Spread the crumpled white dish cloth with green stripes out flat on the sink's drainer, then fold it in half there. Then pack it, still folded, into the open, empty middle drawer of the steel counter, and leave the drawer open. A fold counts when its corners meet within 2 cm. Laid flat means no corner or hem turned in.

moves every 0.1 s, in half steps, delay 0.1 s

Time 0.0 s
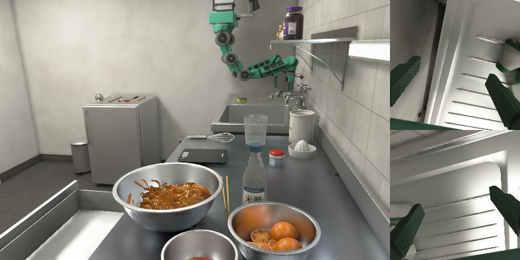C516 R693599843500600500480500402104e601557846 L692599952500600500480500402104e602562961

hold
B495499501
B482497502
B466494504
B455492505
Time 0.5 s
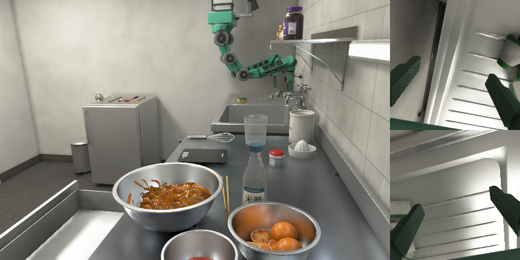C516 R689599844500600500480500402104e598557846 L688599952500600500480500402104e599562961

B452491505
B458492504
B472494503
hold
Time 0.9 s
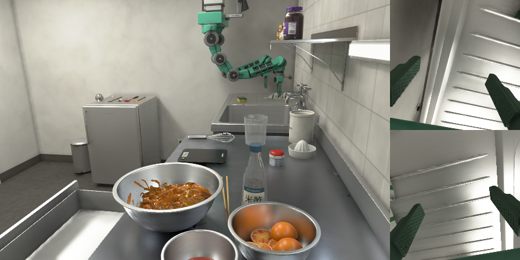C516 R671600845500600500481500402104e580557847 L669599954500600500481500402104e579562962

hold
hold
hold
hold
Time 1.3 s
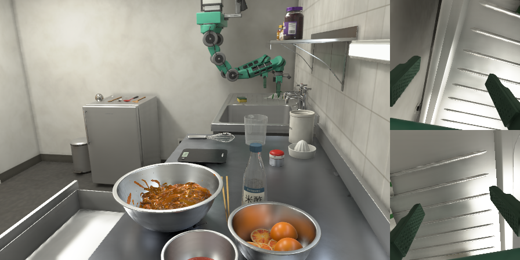C516 R670599846500600500482500402104e577557847 L667599954500600500481500402104e576562961

hold
R500500502
R497500508500498500500 L502500496500506500500
R496500518500494500492 L507500493500514500492
R492498531500488500500 L512498485500524500500
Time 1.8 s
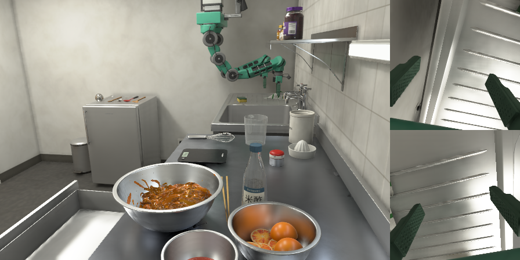C516 R669599846500600500482500402104e577557847 L667599954500600500480500402104e576562961

R491498543500484500486 L516498482500532500486
R488498551500482500500 L519498478500538500500
R488498551500482500480 L521496478500540500480
R488498551500482500500 L519498476500540500500
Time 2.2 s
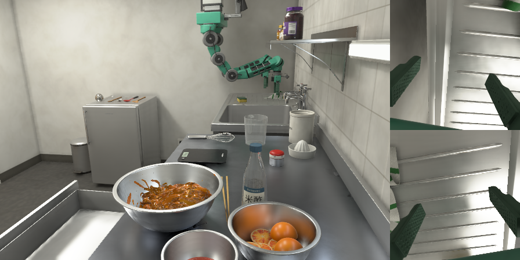C516 R667599853500600500491500400098e576558849 L669599951500600500462500408101e579561961

R488500549500482500488 L519498476500540500485
R490500549500482500500 L519500478500540500500
R490500549500482500493 L519502480500540500494
R490502549500482500500 L519502480498540498500
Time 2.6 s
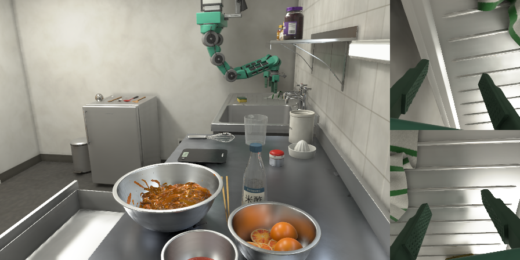C516 R665599863500600500503500400078e574558852 L673599946500600500438500421078e583559959

R488504547502482500493 L517504480500540498492
R488504547502482500500 L517504478500540500500
R488502547500482500492 L519502478500540500493
R490502549500480500500 L519502478500540500500
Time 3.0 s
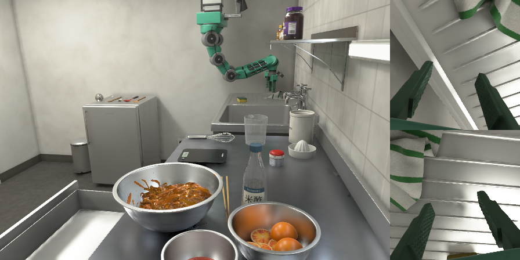C516 R663599872500600500516500401066e573559855 L676599942500600500419500441066e586558958

R488504547500482500492 L517502480500538500493
R488504547500482500500 L517504478500540500500
R488502547500482500493 L519502480498540500492
R488502549500480500500 L519502480500540500500
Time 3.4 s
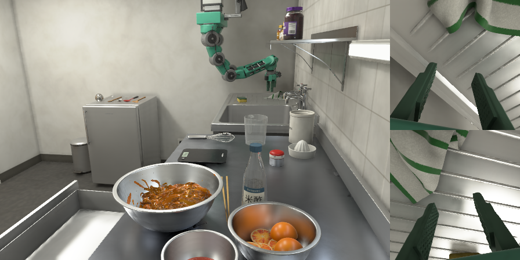C516 R661600882500600500528500404054e572559857 L680600938500600500407500465054e590557956

R488504549500482500493 L519502478500540500493
R488510551502482502500 L519502476500540498500
R487516555502482502493 L519506476500538500493
R487524559500482500500 L521506474500538500500
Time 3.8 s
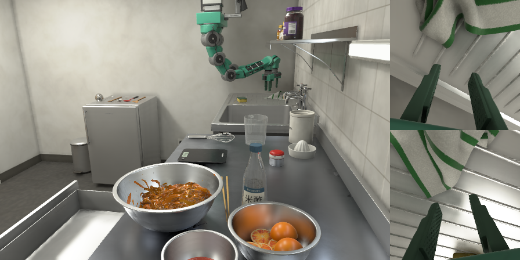C516 R659600890500600500538499408042e572558860 L683600934499600500401500488043e593555955

R487528561500482498496 L523508473498538500496
R488528551500486500500 L519508476498530498500
R489522537500490500500 L514506484500520500500
R496510520 L507502491500510500500
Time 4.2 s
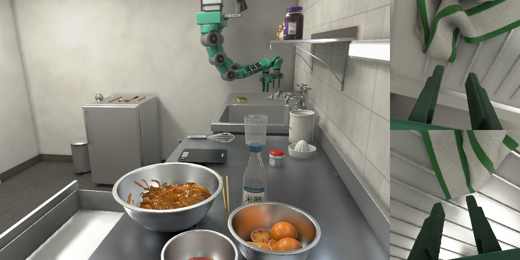C516 R656606902500600500550500413034e571558864 L688602929500600500401500515034e597552952

hold
hold
R500500500
hold
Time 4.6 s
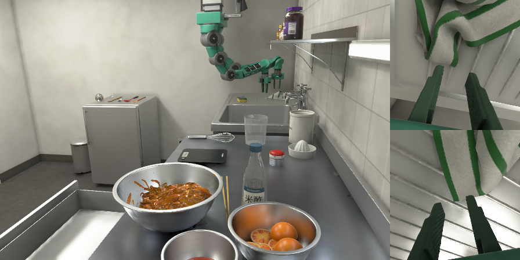C516 R656607905500600500552500414034e571558865 L689602928500600500402500520034e598552952

hold
R500510500
R498520500
R496536502
R498546502500502500500
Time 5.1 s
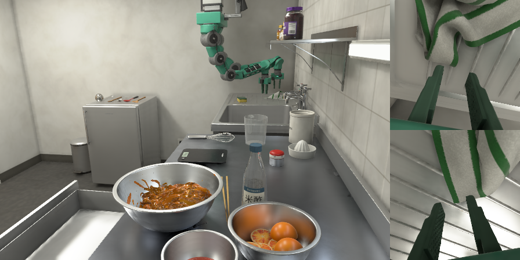C516 R656610905500600500552500414034e571558865 L689602928500600500402500520034e598552952

R498544502
R500532500
hold
hold
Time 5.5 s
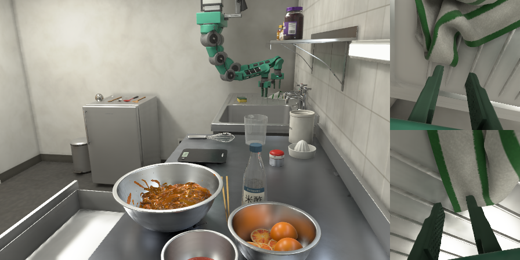C516 R655617905500600500551500414034e570559864 L689602928500600500402500520034e598552952

R500500500
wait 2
R500502500
R500506500
R500510500
R500512500
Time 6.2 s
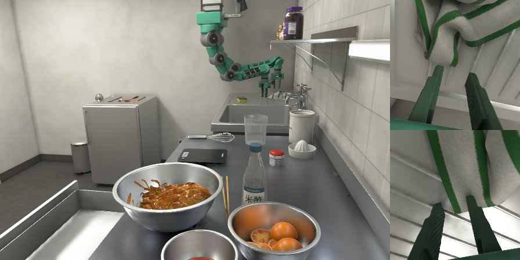C516 R655618905500600500551500414034e570559864 L689602928500600500402500520034e598552952

R500512500
R498500500
hold
R498500500
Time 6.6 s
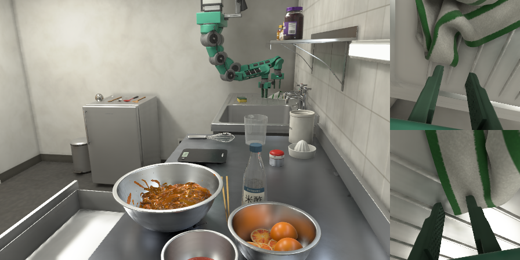C516 R655619905500600499551499414034e570559864 L689602928500600500402500520034e598552952

hold
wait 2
R500504498502500500494
R502506498500500500487
R502508496500500500500
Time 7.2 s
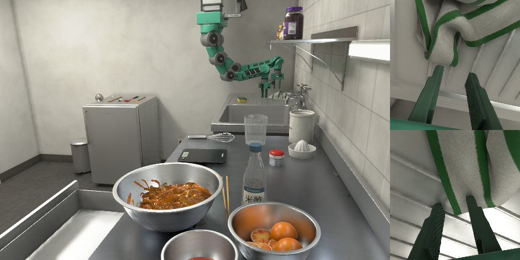C516 R655619905500600500551500414033e570559864 L689602928500600500402500520034e598552952

R502508496500500500480
R501508492
R501508492500500500483
R503506492
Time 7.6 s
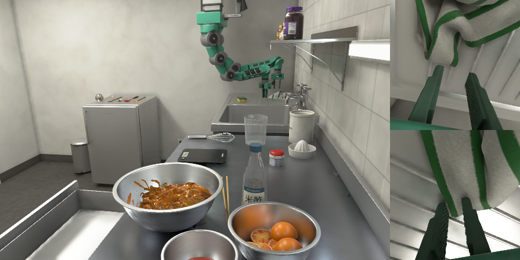C516 R656619904500600500551500414021e570559864 L689602928500600500402500520034e598552952

R505504495
R505506493502500500495
R503506492
R503506490
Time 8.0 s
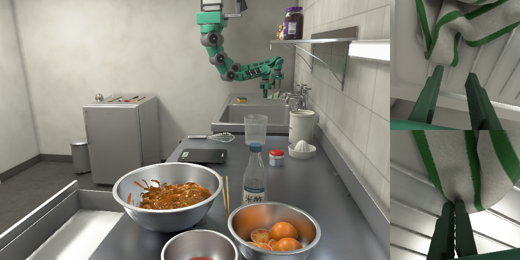C516 R657620903500600500551500414003e571559864 L689602928500600500402500520034e598552952

R503508490
hold
hold
hold
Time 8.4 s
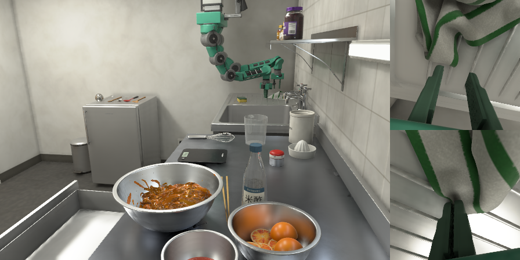C516 R658620902500600501551500414002e571559863 L689602928500600500402500520034e598552952

R495500489498496502500 L498500498
R494490479498492502500 L499500494
R495478461498484502500 L497502490500502500500
R495468445500478500500 L496504485500504500500
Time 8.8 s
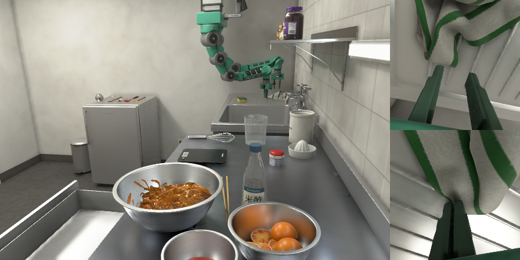C516 R657620900500600500553500415002e571559863 L688602927500600500402500520034e598552952

R491472424500472500500 L494504479500506500500
R487480410500468502500 L491506475500508500500
R486488402498466502500 L491506471500510500500
R488492402498466500500 L491506473500512500500
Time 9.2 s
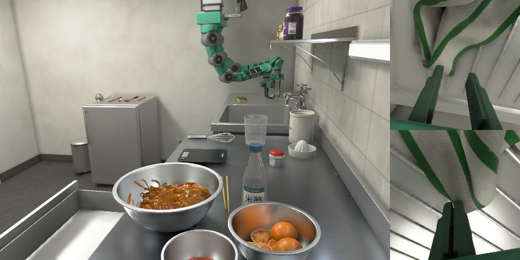C516 R655614887500600500567500426002e566562857 L687603924500600500403500523034e598552951

R491498404500466500500 L491504471500512500500
R497500405500466502500 L489506471500512500500
R503502408500468502500 L492506469500510500500
R503504412498470500500 L491506471500510500500
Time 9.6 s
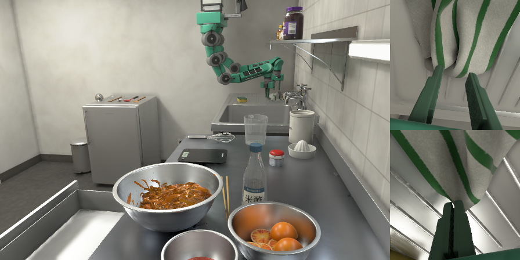C516 R654613868500600500582500442002e562564852 L686604918500600500405500531034e597552949

R503504428498476500500 L493504477500508500500
R502502450498482500500 L496502483500506500500
R501502476 L499502492
R499502490500496500500
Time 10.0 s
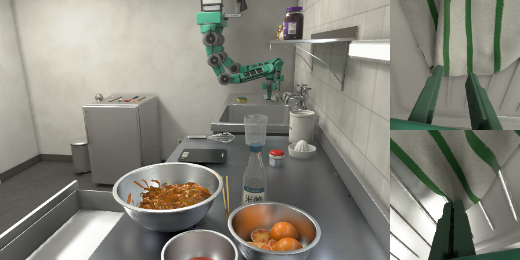C516 R654614855499600499590500456002e561564849 L684605914500600500407500536034e597552947

hold
hold
hold
hold
L480500496500496500500
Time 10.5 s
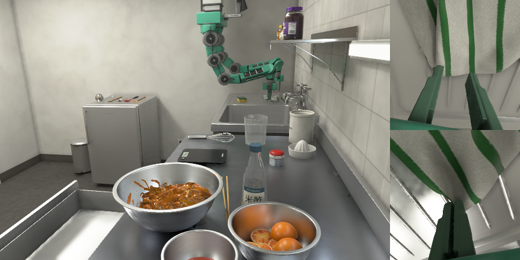C516 R654614852499600499591500458002e561564848 L684605913500600500407500536034e597552947

L459502491500490500500
L427506485500484500500
L406510480500478500500
L390510475500474500500
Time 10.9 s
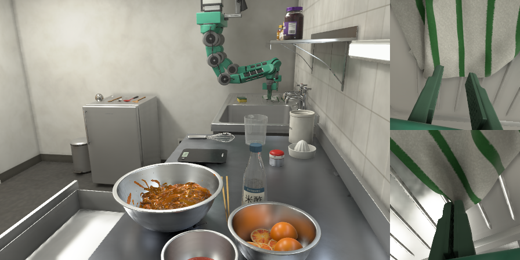C516 R654614853499600499591500458002e561564848 L677605912500600500405500531034e591555948

L392510477500474502500
L412506481500480502500
L437504486500488502500
L467504492
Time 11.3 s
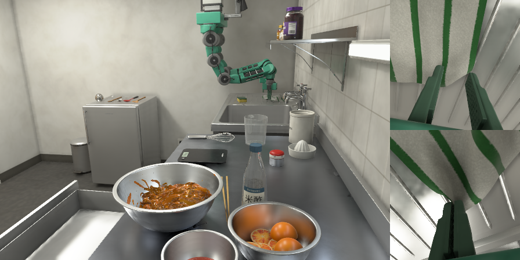C516 R654614853499600499591500458002e561564848 L658607908500600500401500515034e576561952

L488502497
hold
hold
hold
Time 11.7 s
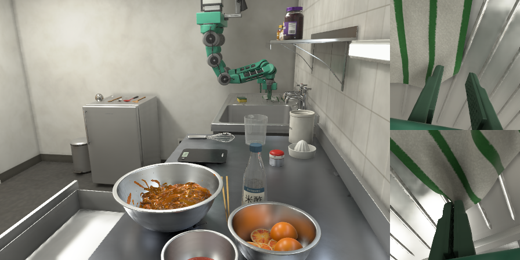C516 R654614853499600499591500458002e561564848 L653607907500600500401500513034e573562953

L500508500
L498518500
L496532500500498500500
L496540498
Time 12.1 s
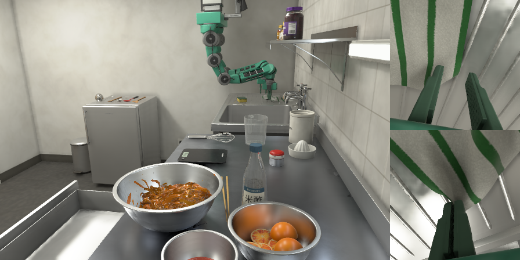C516 R654614853499600499591500458002e561564848 L653610907500600500401500513034e573562954

L498538498
L500528500
L500514500
hold
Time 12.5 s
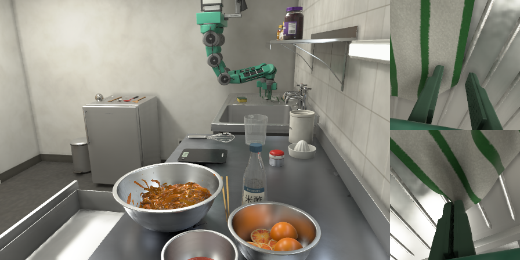C516 R654614853499600499591500458002e561564848 L653616906500600500401500513034e572563954

hold
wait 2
L502504500
L502508500
L500512500
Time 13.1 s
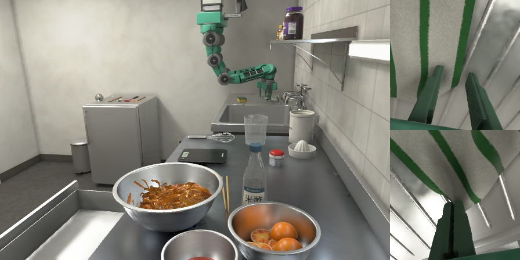C516 R654614853499600499591500458002e561564848 L653617906500600500401500513034e572563954

L500512500
L500512500
L500510500
L498500500
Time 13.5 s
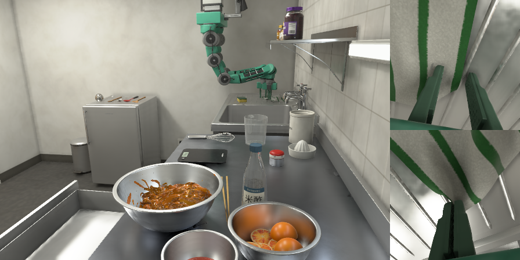C516 R654614853499600499591500458002e561564848 L653618906500600500401500512034e572563954

hold
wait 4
L500504502500500500493
L500506502500500500486
L502506500
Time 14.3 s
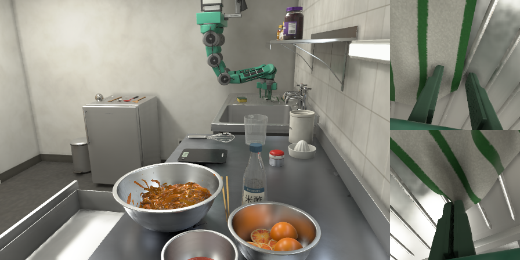C516 R654614853499600499591500458002e561564848 L653618906500600500401500513034e572563954

L504508500500500500480
L508508499
L508506499500500500490
L508504499500500500493
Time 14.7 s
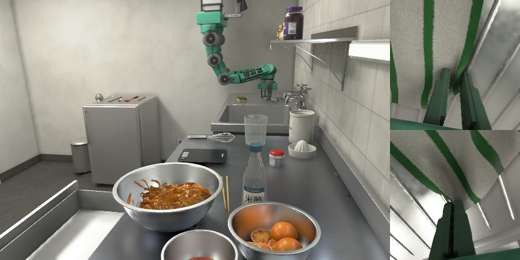C516 R654614853499600499591500458002e561564848 L654619906500600500401500513014e572563954

L508504499500500500495
L508506499
L508506499
L506508499
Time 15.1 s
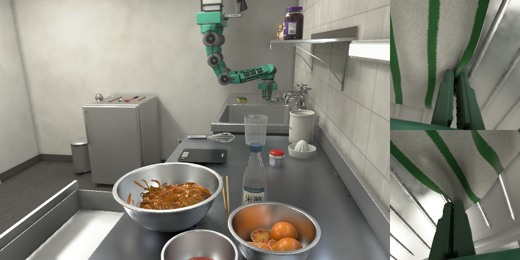C516 R654614853499600499591500458002e561564848 L656620906500600500401500513007e574563953

L506508499
L504508500
hold
hold
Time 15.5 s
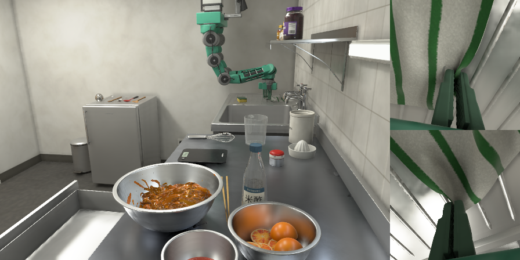C516 R654614853499600499591500458002e561564848 L657620906501600500401501513007e575563953

hold
R502492502 L502494502
R504480502500498500500 L506474503502502502500
R509464505500496500500 L514444504
R513450508500494498500 L522418505500502498500
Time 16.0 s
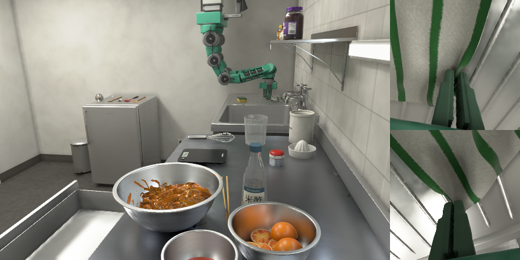C516 R654612853499600499591500459002e561564849 L658617906500600500401500513007e575563952

R521436511499492494500 L529410510499502494500
R527428513497492490500 L537410513497502490500
R534420516496492485500 L543412513497502488500
R538422519496492485500 L545416513498502486500
